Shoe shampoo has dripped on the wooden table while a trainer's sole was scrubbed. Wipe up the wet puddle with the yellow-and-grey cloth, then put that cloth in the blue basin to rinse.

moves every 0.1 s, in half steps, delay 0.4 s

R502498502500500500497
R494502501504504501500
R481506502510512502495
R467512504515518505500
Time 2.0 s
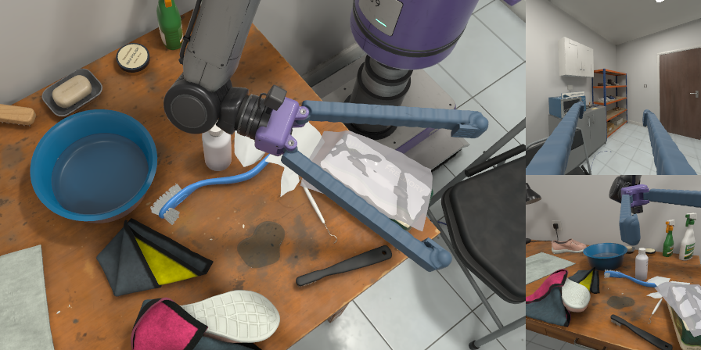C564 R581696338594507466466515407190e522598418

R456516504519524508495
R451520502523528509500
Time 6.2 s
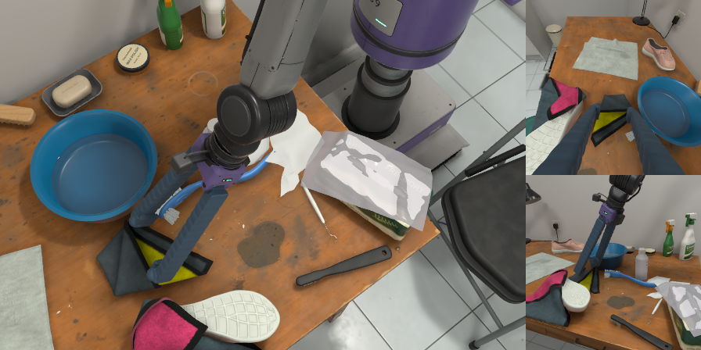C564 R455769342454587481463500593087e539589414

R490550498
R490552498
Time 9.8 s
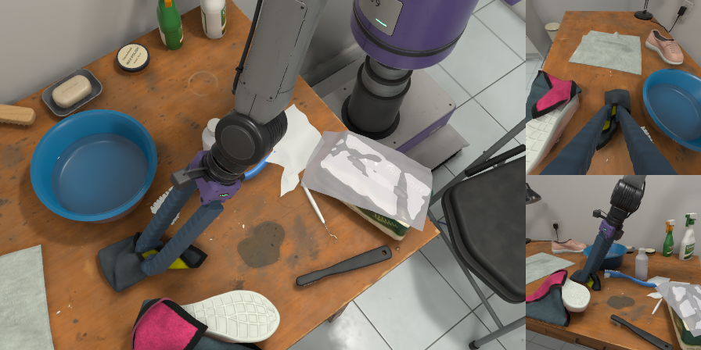C564 R453783341454587480462501593010e534599409

hold
R503476505
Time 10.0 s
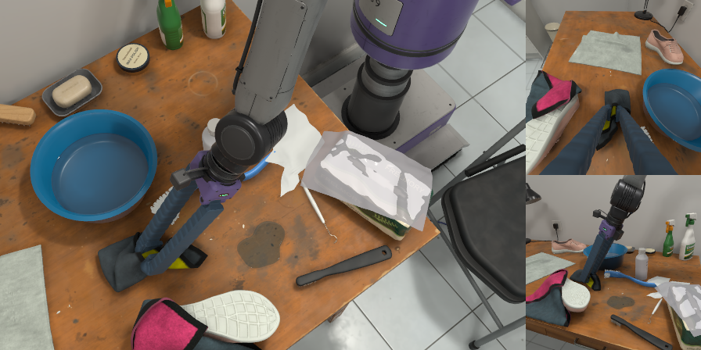C564 R453783341454587480462501593010e534599409

R509446506
R517414505500498502500
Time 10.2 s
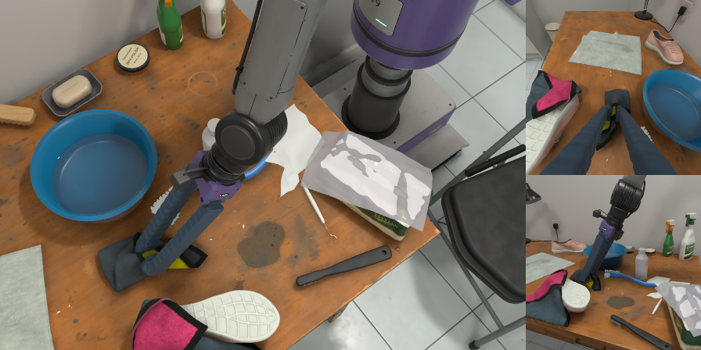C564 R453783341454587480462501593010e534599409

R527402507497494504500
R549414512497488504500
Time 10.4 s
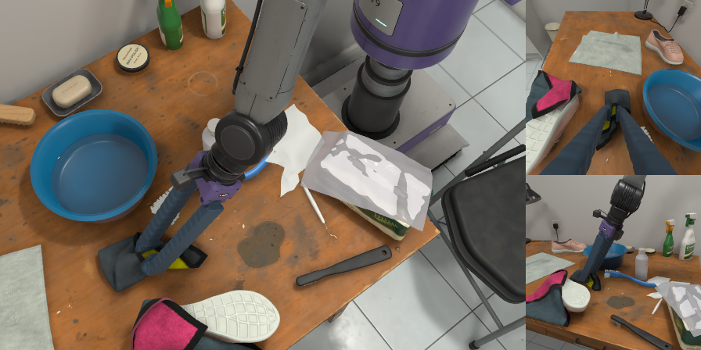C564 R453783341454587481462501593010e534599409

R575434515500482502500
R595462517502480500500
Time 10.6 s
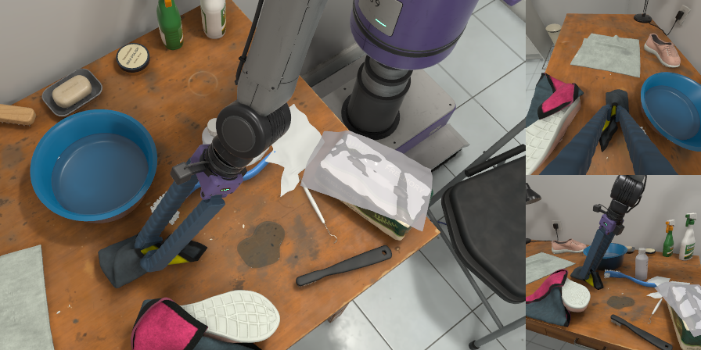C564 R454776342454586480462501593010e536595411

R604484521504480499500
R606502521505480495500
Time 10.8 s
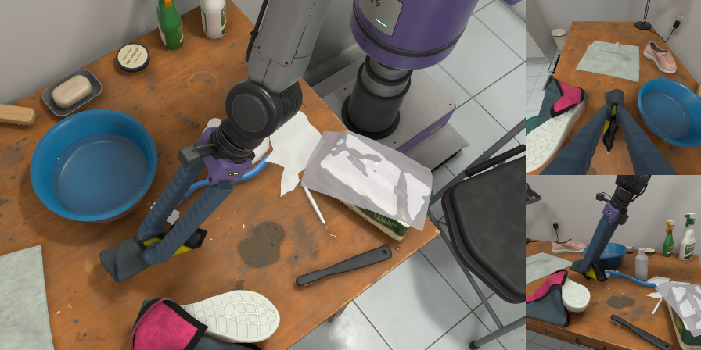C564 R458765342453585477459502591010e540587415

R604514523505478493500
R600528522508478491500
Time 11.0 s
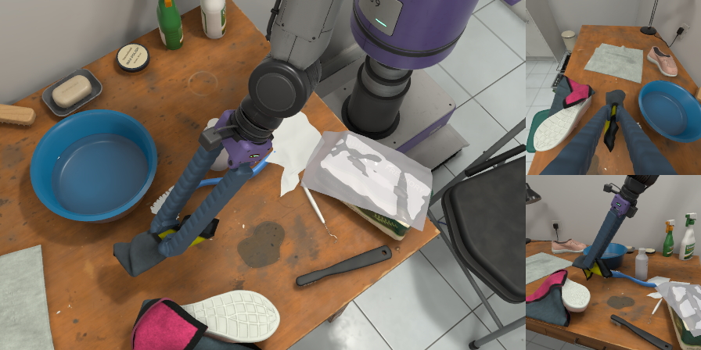C564 R467759343453584473453502588010e545580420

R594542519508480489500
R575546515506486491500
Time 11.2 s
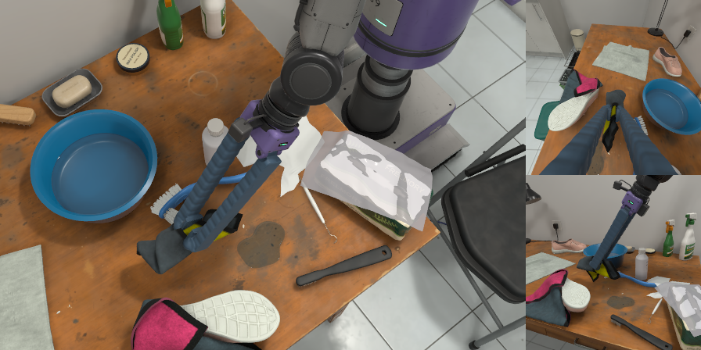C564 R478758345455585471446500584010e551575422

R549538510503492495500
R525520505
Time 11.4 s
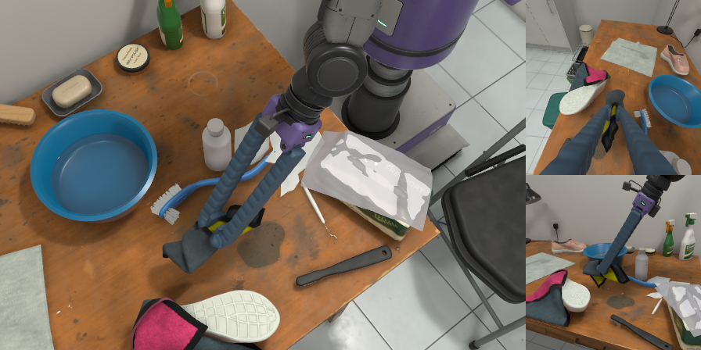C564 R489760347459586469440500580010e555573423

hold
R502496502500498498500
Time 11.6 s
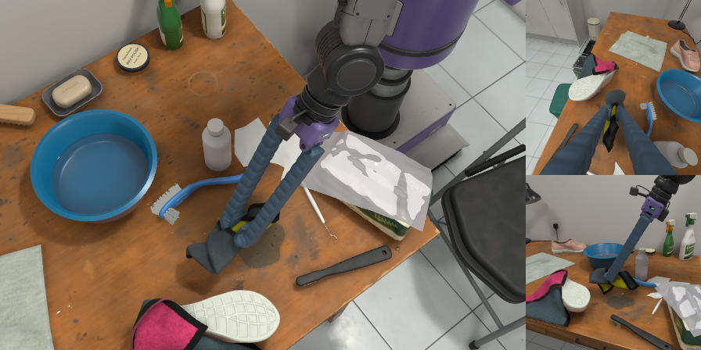C564 R497764348463588470436499577010e557573422

R500496500
hold
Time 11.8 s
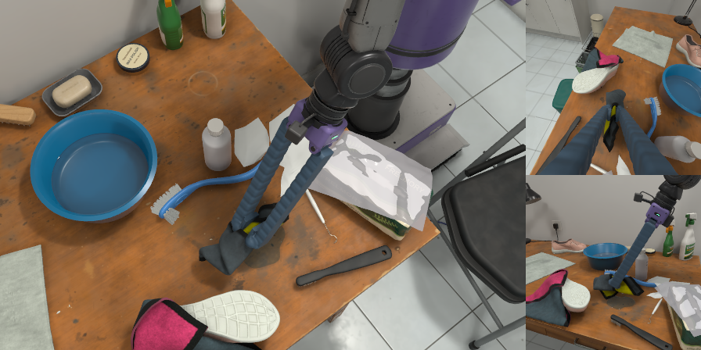C564 R502769350465589470434500575010e558574419

hold
hold
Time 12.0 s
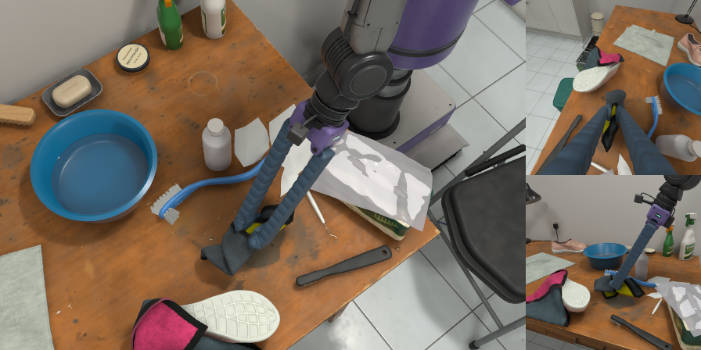C564 R504770350466589470434500575010e558575419

R502494500
hold
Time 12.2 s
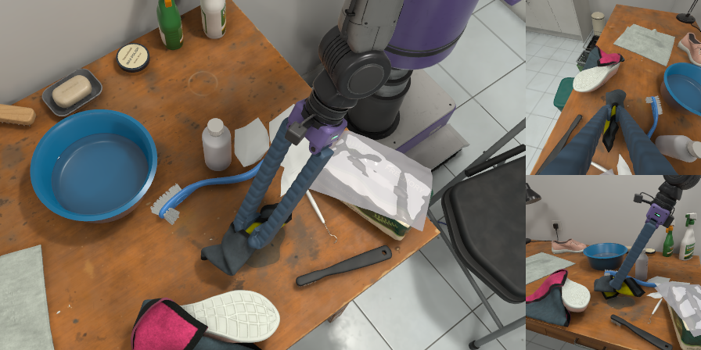C564 R503770350466589470433500575010e557575419

R502494502
hold
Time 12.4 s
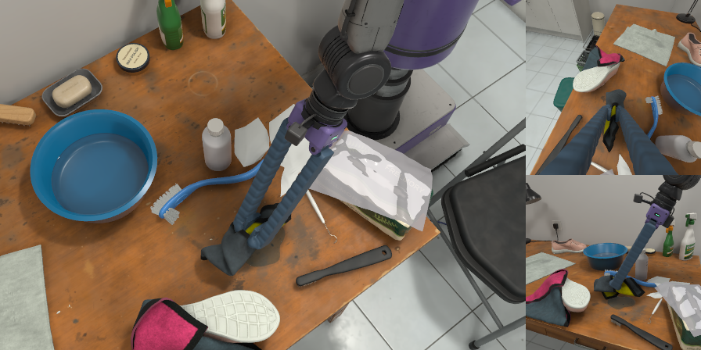C564 R503770350466589470433500575010e557575419

hold
hold
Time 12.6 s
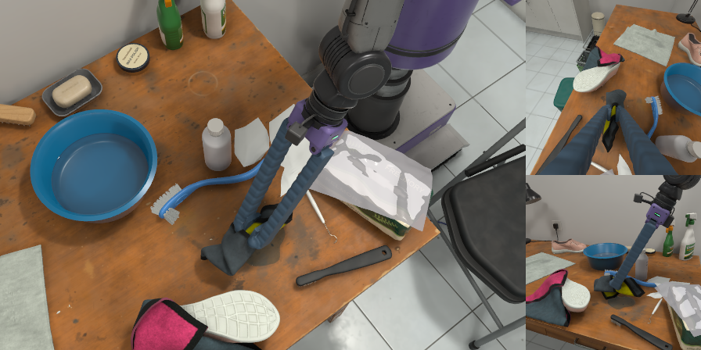C564 R503769350466589470433500575010e558575419

hold
hold
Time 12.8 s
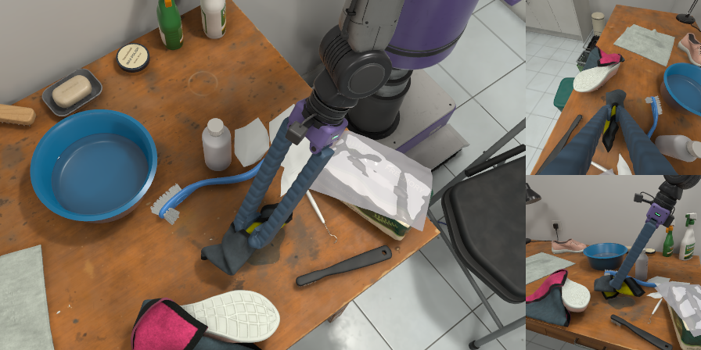C564 R504769350466589470433500575010e558574419

hold
hold
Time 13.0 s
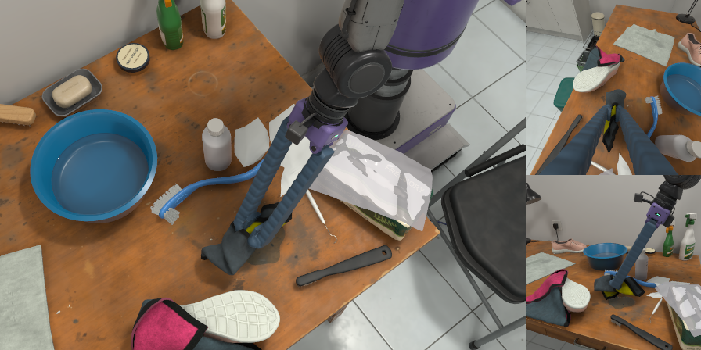C564 R504769350466589470433500575010e558574419

hold
hold
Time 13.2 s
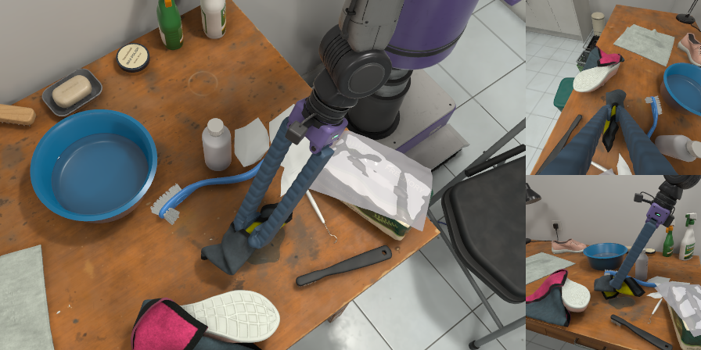C564 R503769350466589470433500575010e558574419

hold
hold
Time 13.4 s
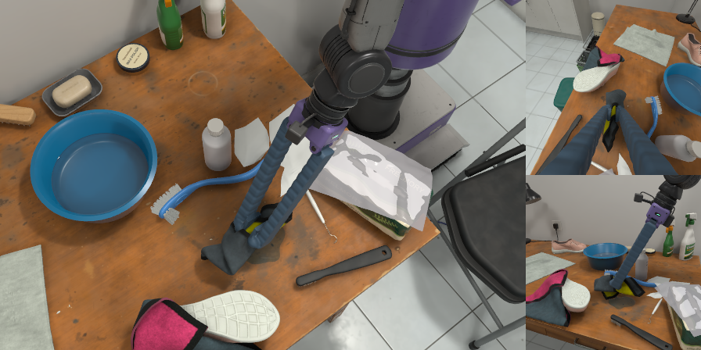C564 R503769350466589470433500575010e558574419

hold
hold
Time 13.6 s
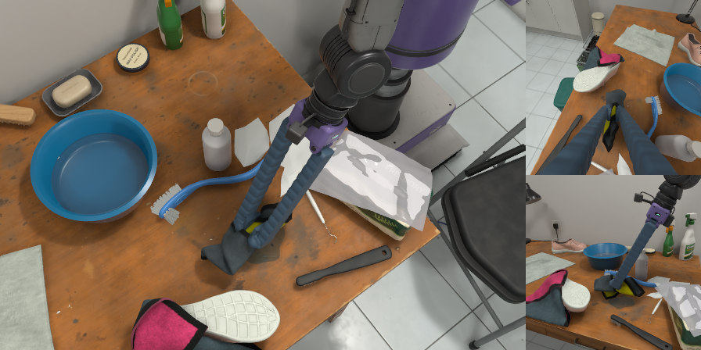C564 R504769350466589470433500575010e558574419

hold
hold
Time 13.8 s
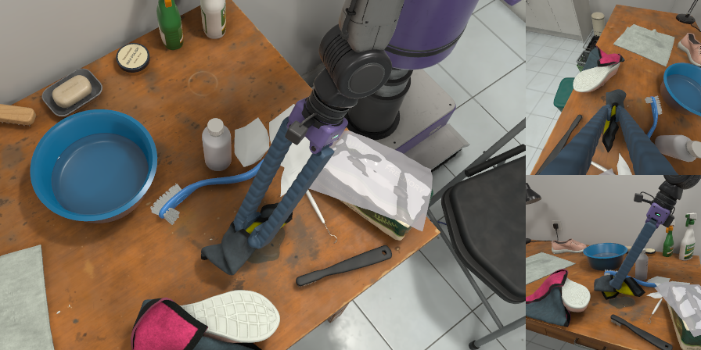C564 R504769350466589470433500575010e558574419

hold
hold
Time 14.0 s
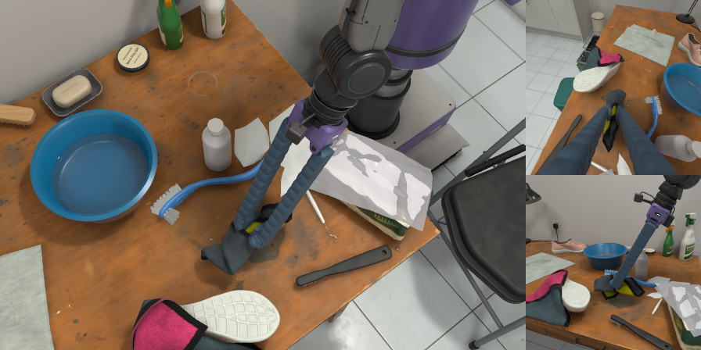C564 R504769350466589470433500575010e558574419

hold
hold
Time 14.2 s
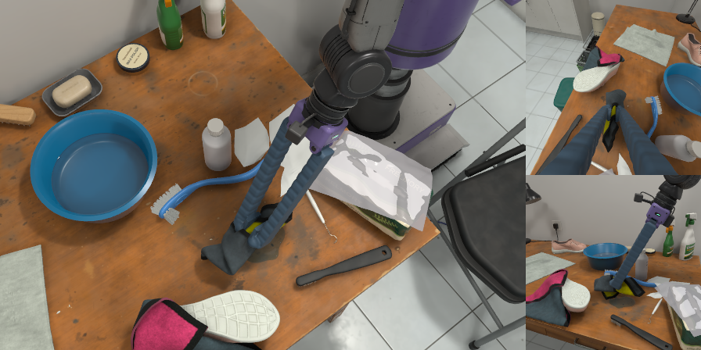C564 R504769350466589470433500575010e558574419

hold
R500526500502502498500
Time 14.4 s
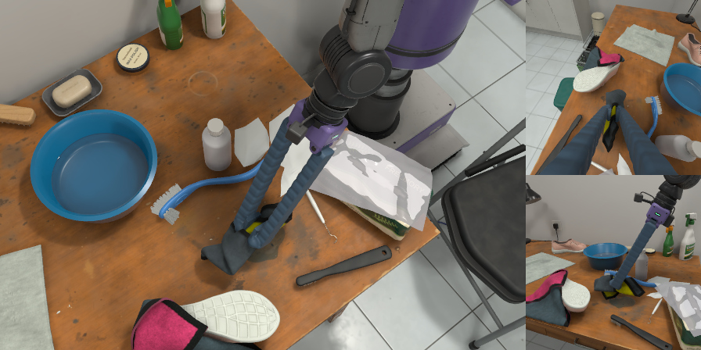C564 R504769350466589470433500575010e558574419

R500556500505504497500
R500568498505506497500
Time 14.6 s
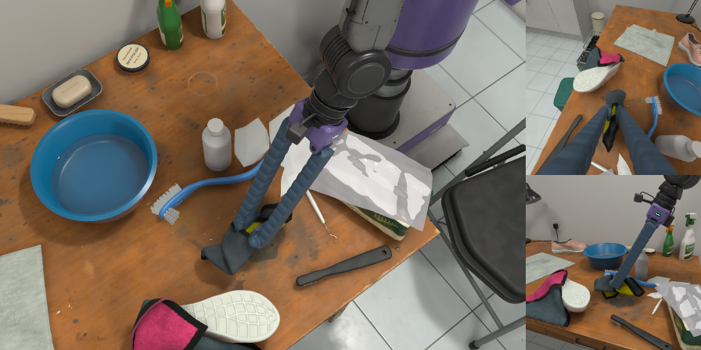C564 R504769350466589470433500575010e558574419

R502558498503506496500
R502530498
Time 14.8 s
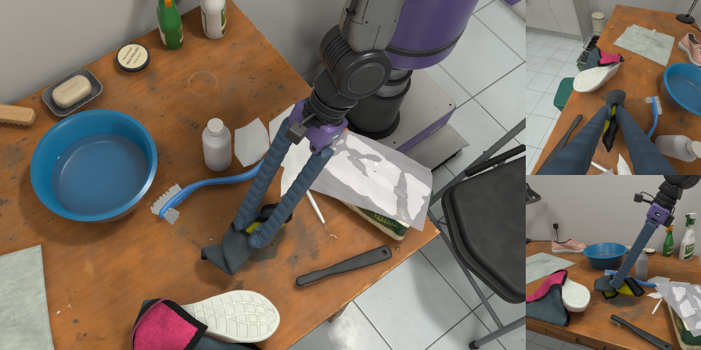C564 R503770350466589470434500575010e558574419

R503508496
R507502495
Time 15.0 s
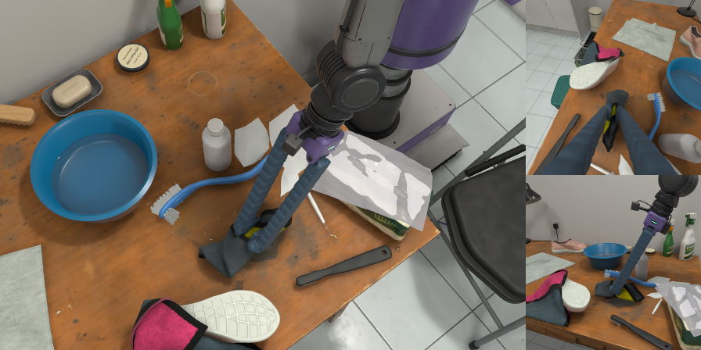C564 R503776350467590472435500576010e556579415

R508498491
R507468493
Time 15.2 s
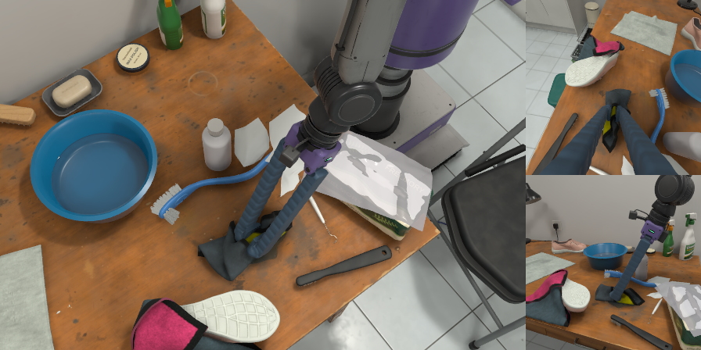C564 R503783350467591474437500578010e554584410

R507442495
R523450486
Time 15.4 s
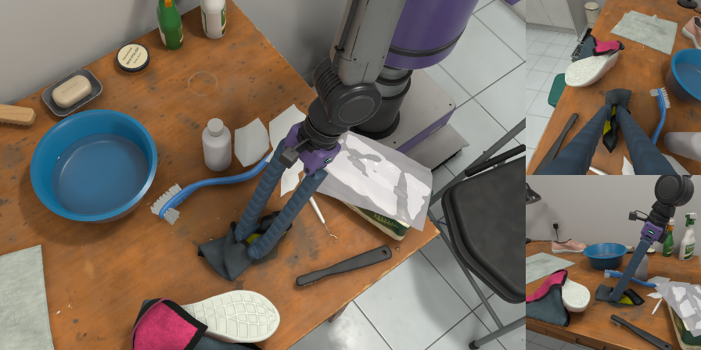C564 R504783349468591474437500578010e554585410

R538486473
R530530473
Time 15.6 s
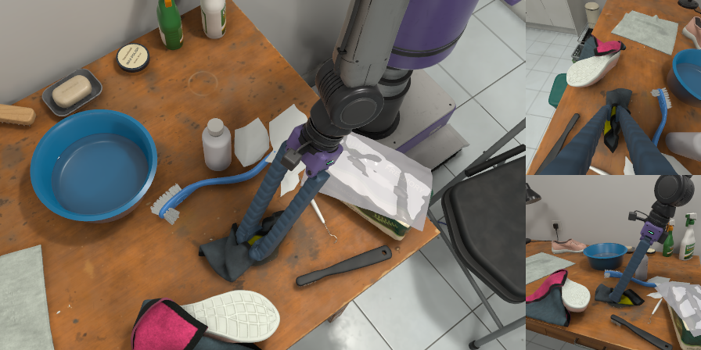C564 R504783348468591474437500578010e555585410

R513554488
R503540496
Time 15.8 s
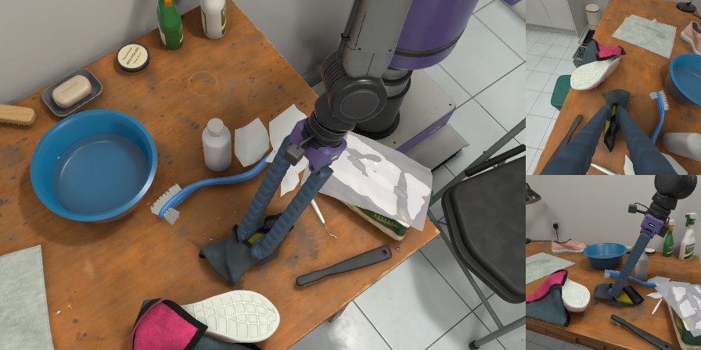C564 R505776347468591474437500578010e557580413

R502512500
R504502509
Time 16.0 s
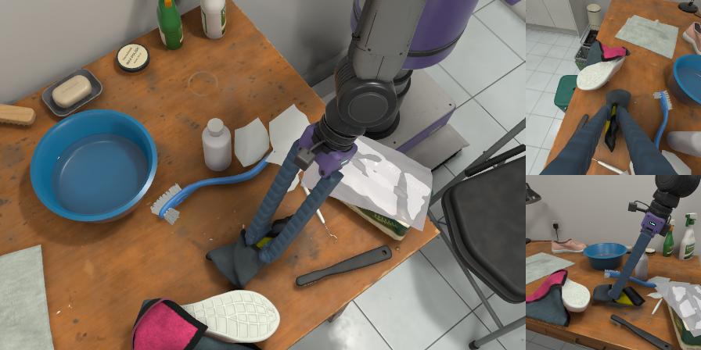C564 R510777344468591474437500578010e560580412

R506500511
R508472512
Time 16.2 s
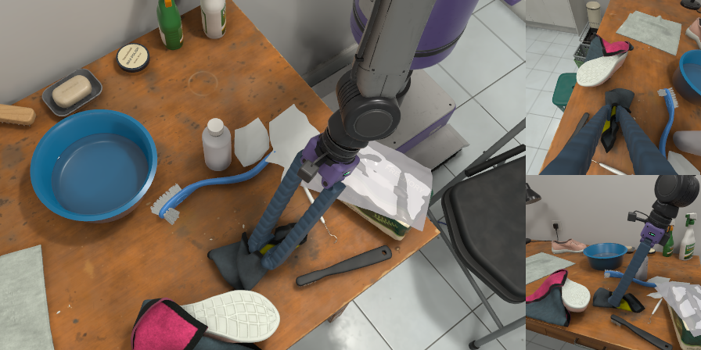C564 R510783343467591475437499578010e560585407

R506444509
R506452522
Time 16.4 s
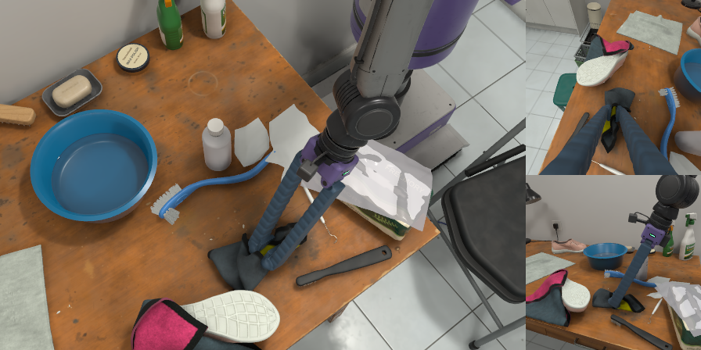C564 R510783343468591474437500578010e559585407

R509486538
R507528528
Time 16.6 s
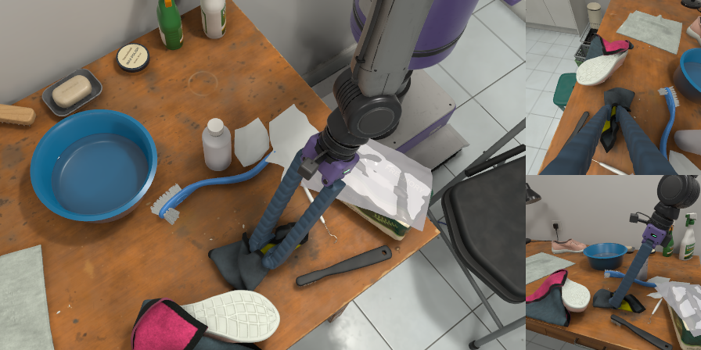C564 R511783345468591474437500578010e560585407

R504554513
R499544504
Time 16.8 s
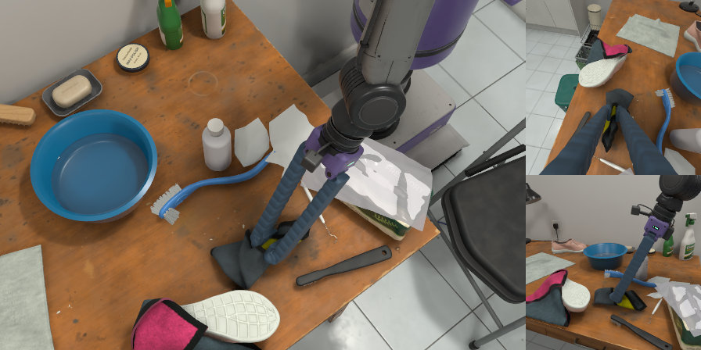C564 R512776345468591474437500578010e561581411

R500514502
R496502507
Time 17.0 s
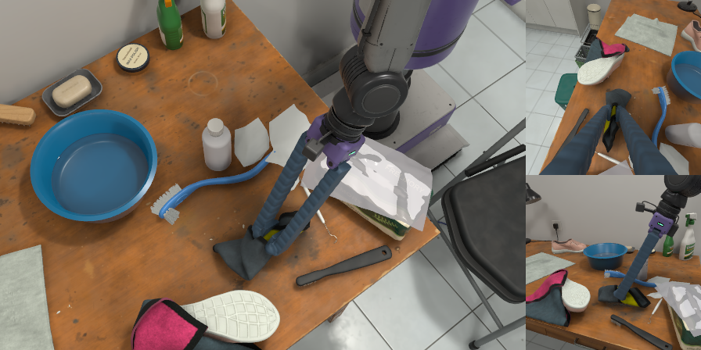C564 R512776349468591474437500578010e562578413

R493500507
R492472509
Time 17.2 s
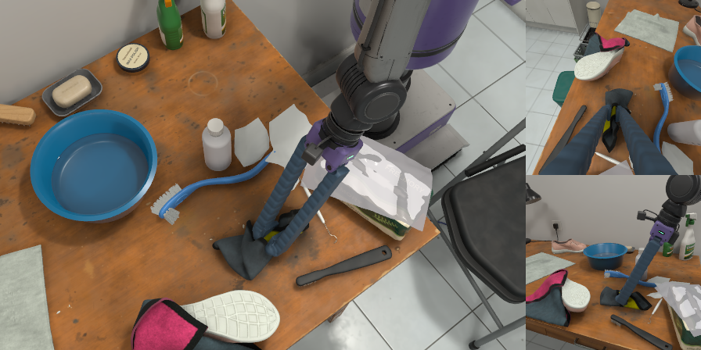C564 R512783350468591474437500578010e560582409

R496444507
R492452521
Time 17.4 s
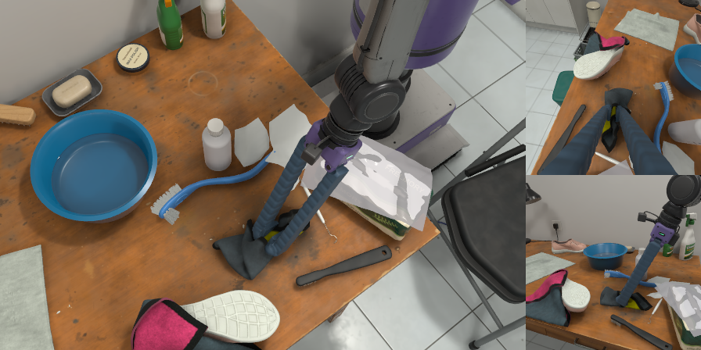C564 R513783351468591474437500578010e560583409

R486486532
R485528524
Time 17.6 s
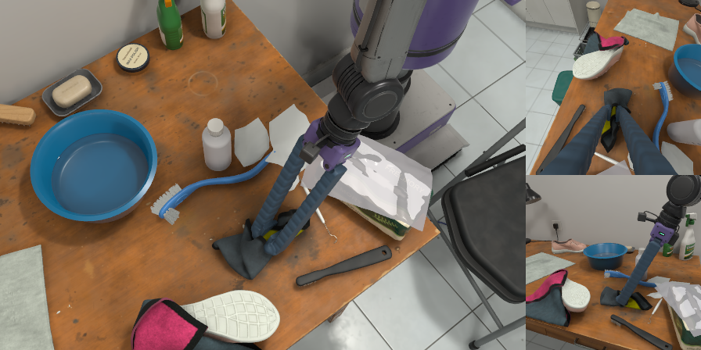C564 R512783352468591474437500578010e559583409

R494552509
R500540500
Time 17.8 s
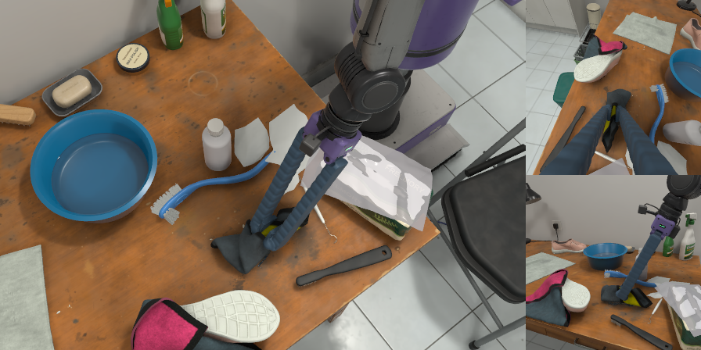C564 R511776352468591474437500578010e560579413

R501514496
R503502496
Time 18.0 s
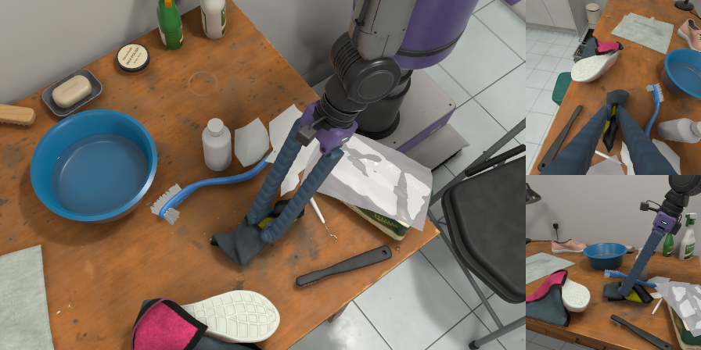C564 R509777356468591474437500578010e559577416

R504500493
R503472495
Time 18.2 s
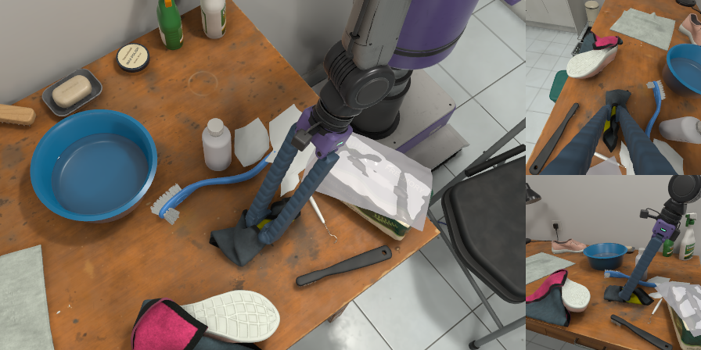C564 R509783356468591474437500578010e556581412

R501446494
R499452484
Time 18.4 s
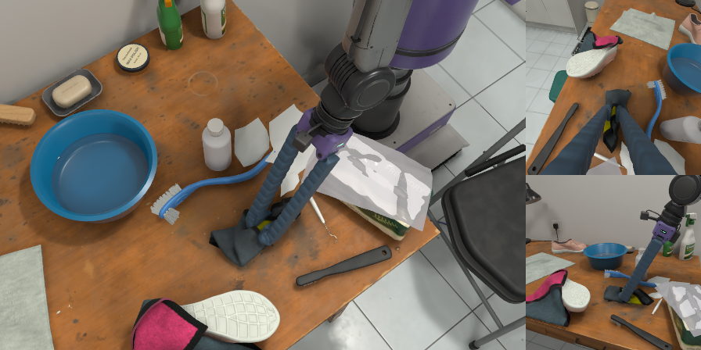C564 R509783356468591474437500578010e556582411

R496486471
R493528472
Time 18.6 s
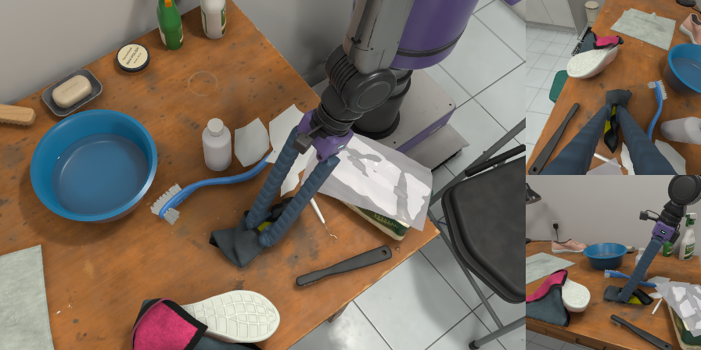C564 R509783356468591474437500578010e556582411

R498550487
R501536496
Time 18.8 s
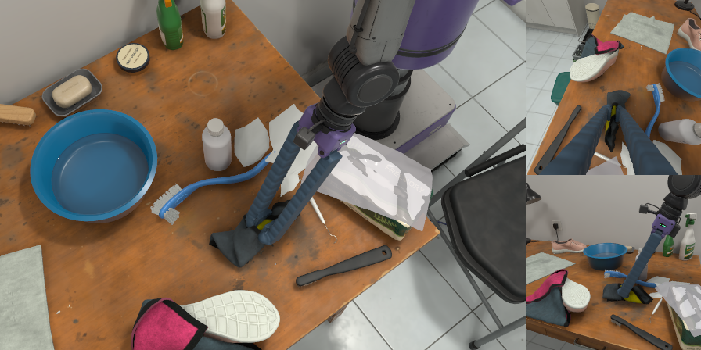C564 R509776355468591474437500578010e558579414

hold
hold
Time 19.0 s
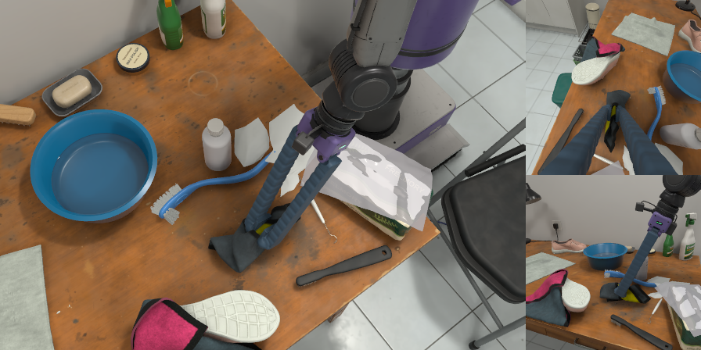C564 R508777351468591474437500578010e559578414

hold
hold
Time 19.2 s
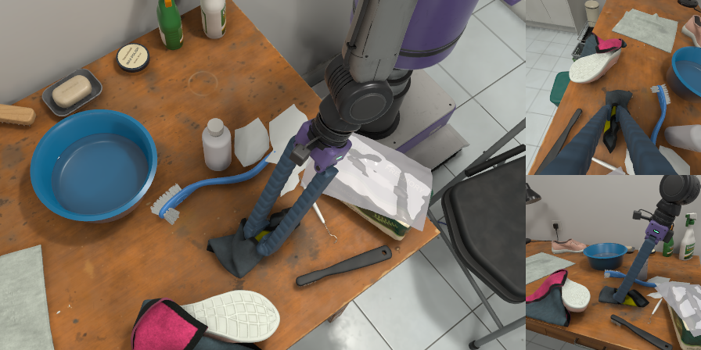C564 R508783351468591475437500578010e557583410

hold
hold
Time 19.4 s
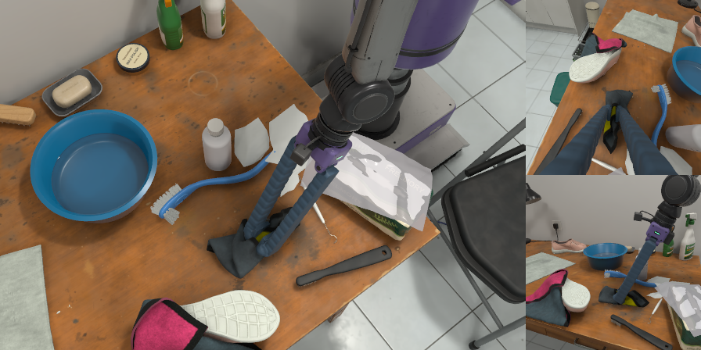C564 R508783350468591474437500578010e557584409

hold
R502468500
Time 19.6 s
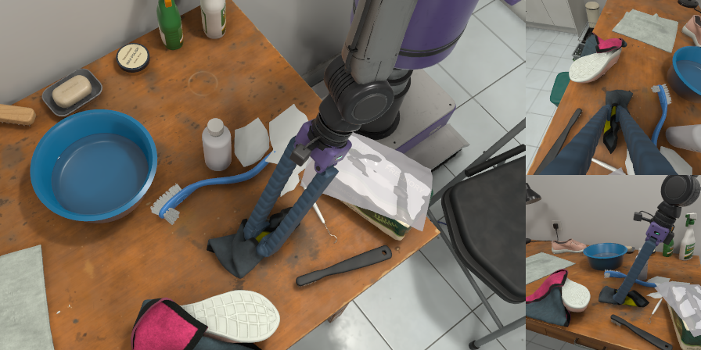C564 R508783350468591474437500578010e557584409

R500434500
R495416507
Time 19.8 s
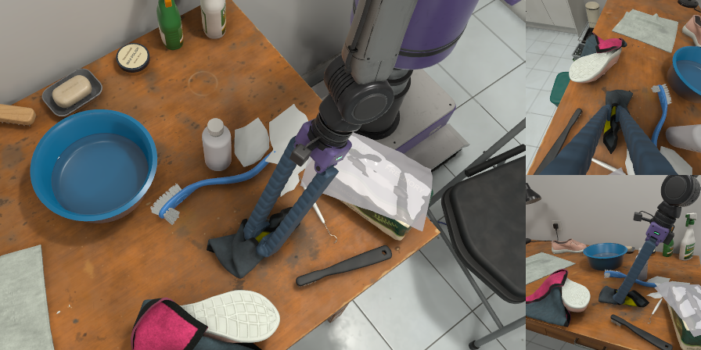C564 R508783350468591474437500578010e557584409

R488414508500500502500
R471420515499504504500
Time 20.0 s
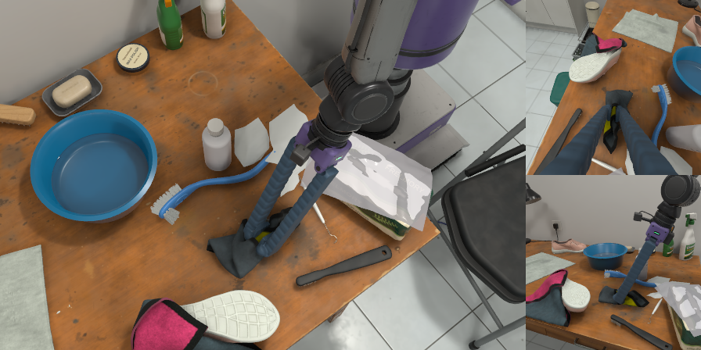C564 R508783350468591474437500578010e557584409

R451424523497508504500
R433432529497510505500
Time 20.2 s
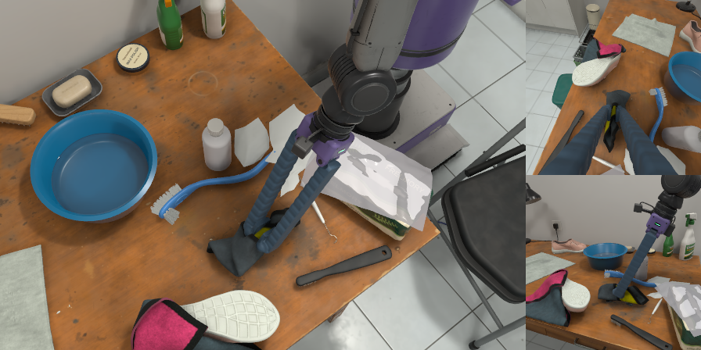C564 R508774350468591474437500578010e559579414

R422440533497510505500
R420446535499512506500
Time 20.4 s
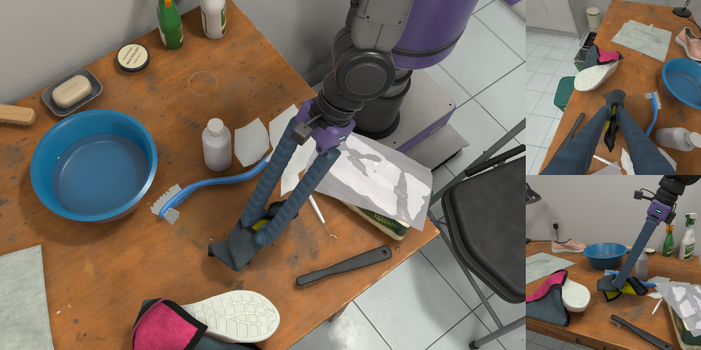C564 R506765351467590473437500578010e560573420

R415450536499514506500
R413460536498514508500
